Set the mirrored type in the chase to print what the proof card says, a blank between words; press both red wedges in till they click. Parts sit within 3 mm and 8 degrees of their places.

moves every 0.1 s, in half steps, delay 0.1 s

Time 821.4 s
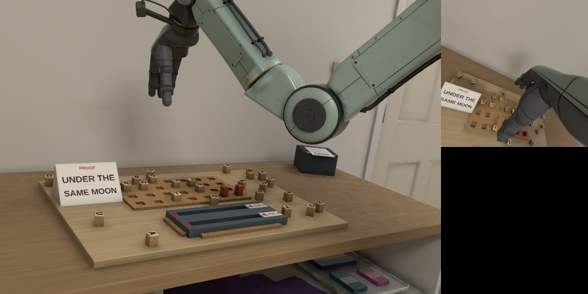C513 R471534513500600500469500595115t519487648i527625649m505626650r484626645e546527453

hold
B500500504
B500500514
B500500527
R498500496 B501500539
B501500549
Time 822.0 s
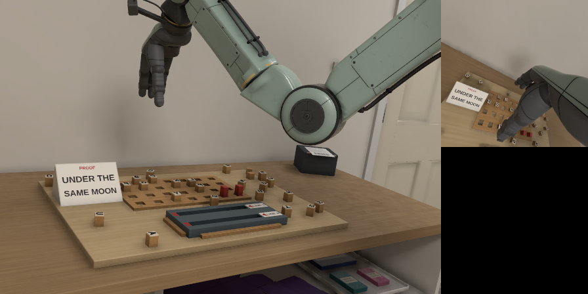C513 R463534503500600500462500593115t519487648i527625649m505626650r484626645e542527448

R497500497 B501500555
B501500557
B501500556
B501500552
B500500544
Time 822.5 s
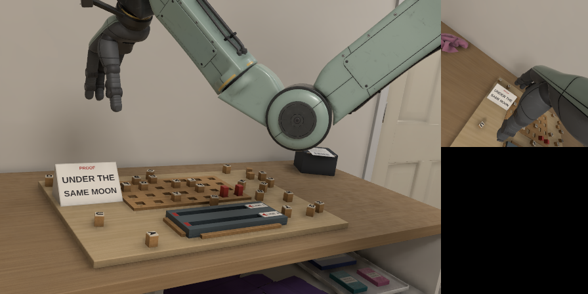C513 R445534470500600500444500583115t519487648i527625649m505626650r484626645e534527433

B500500533
R503500503 B500500520
B500500508
R502500506
hold
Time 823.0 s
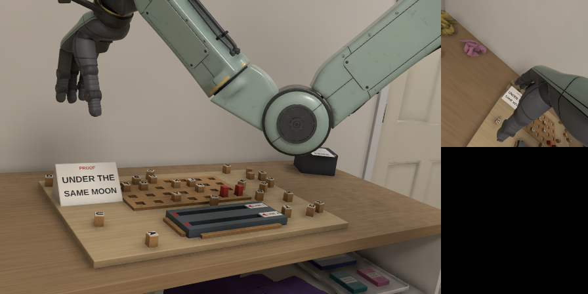C513 R441534459500600500438500579115t519487648i527625649m505626650r484626645e532527428

hold
hold
hold
Ri498500500m500490500r500497500
Ri496500500m500464493r500471500
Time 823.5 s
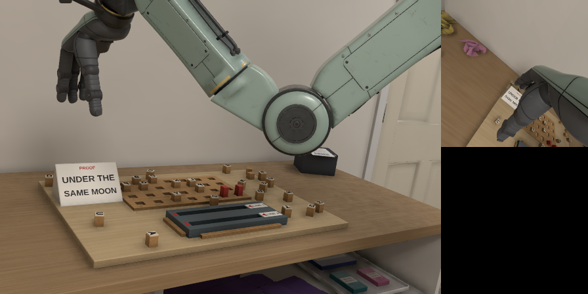C513 R441534459500600500438500579115t519487648i527625649m505623650r484625645e532527428

Ri494500499m501438469r501436480
Ri494500499m502442451r502431450
Rm503466450r503456442
Rr502485459
hold
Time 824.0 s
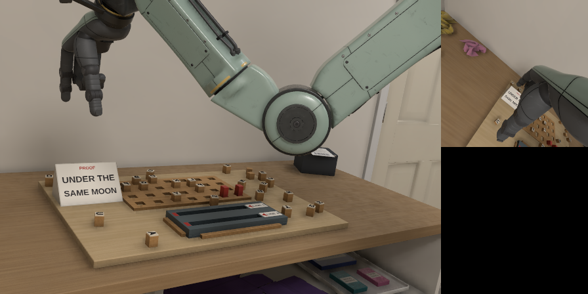C513 R441534459500600500438500579083t520487648i519625648m507553592r487548586e532527428

Rm500500497r500499493
Rr500501495
Rr500501497
hold
R503512503500504500500t500503501i500490502
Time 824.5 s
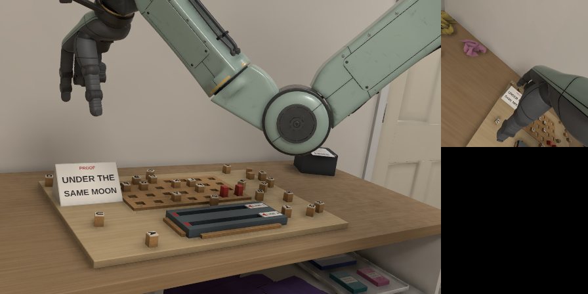C513 R441534459500600500438500579083t520487647i519625648m507553590r487548580e532527428

R508534508500510500500t500507501i500487502
R514564514500516500500t500510501i500485501
R521592519500524500500t500511500i500488500
R523610523500530500500t500510500i500489500
R525616524501532502500t500510500i500490500
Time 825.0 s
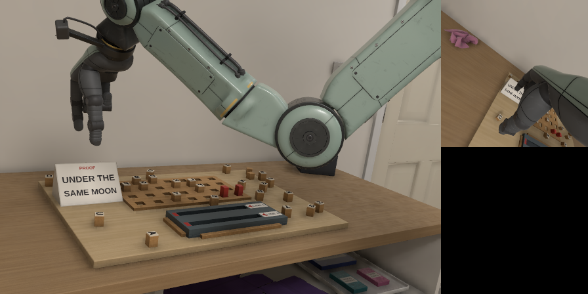C513 R445554463500600499454501589059t520501649i519604650m507553590r487548580e540533427

R525616524503532501500t500510500i500490500
R525614524502530499500t500511500i500489500
R519598520500524500500t500511500i500489500
R514574512501516502500t499511500i500489500
R507544506501508502500t500511500i501489500
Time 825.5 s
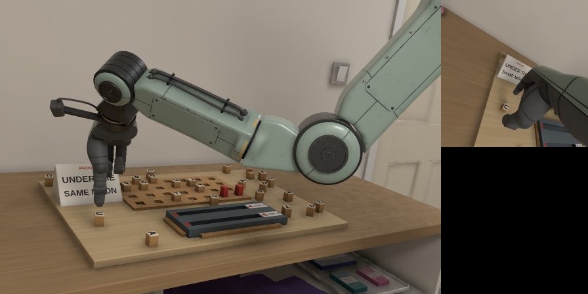C513 R450582469500600500477500597034t519517649i520588650m508553590r487548580e546537427

R503518501t500510500i500495500
Rt500510500i500496500
Rt500499500i500497500m500500499
Rt501502499i501493499m500500497r500500497
Rt500502500i500499500m501500500r500501500
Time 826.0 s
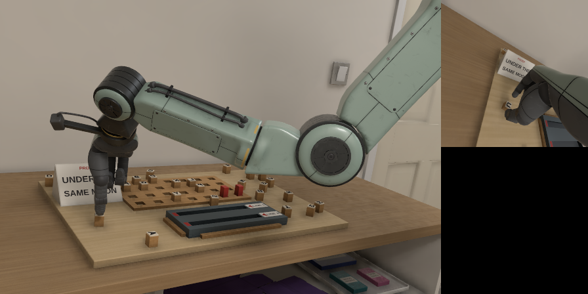C513 R451584469500600500478500597021t519526649i521580650m508553589r487548579e547537427

R500502500t500505500i500499500m500500501r500500501
R502512499500502500500t500504500i500497500
R502524499t500505500
R502524499t500505500i500496500
R502516499i500496500
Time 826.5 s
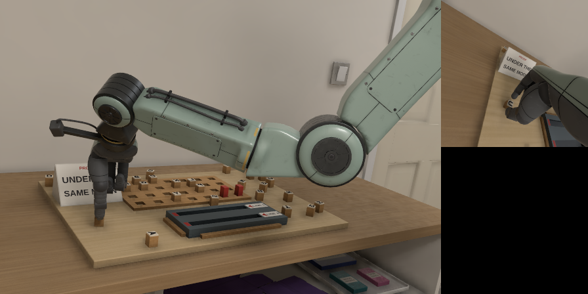C513 R451588469500600500479500598012t520533649i521576650m508552589r487548580e547537427

R500508500t500504500
Rt500504500i501496500
Rt500504500i501496500
Rt499504500i500496500
R501496502t500502499i500498499r500500499
